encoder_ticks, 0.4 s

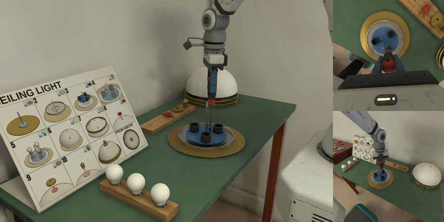R joints 14 24 113 0 43 122, 525 -113 190, 1 0 -100, 70 -72 0, 31. Torso joints 516. Base. Camera -10 744 497, 61 -70 -37, -76 -65 -1
2205,2321,3331,2053,2536,3434,31,516,0,0,2048

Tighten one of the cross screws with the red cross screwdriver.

2203,2314,3333,2048,2537,3808,21,516,0,0,2048
